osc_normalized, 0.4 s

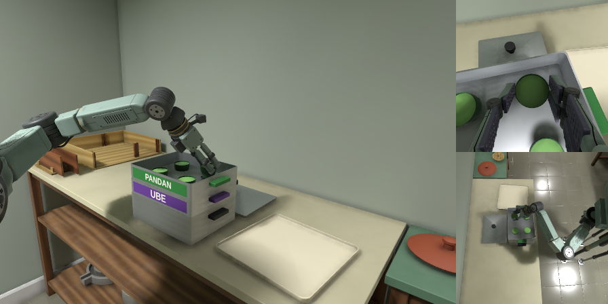R 804 33 194, 62 -1 -79, -2 -100 0, 52. Base. Camera 265 -701 485, 63 73 -27, 76 -64 2

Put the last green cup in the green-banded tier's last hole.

[-0.001, -0.002, -0.095, 0.000, 0.000, 0.000, -0.06, 0.000, 0.000, 0.000]
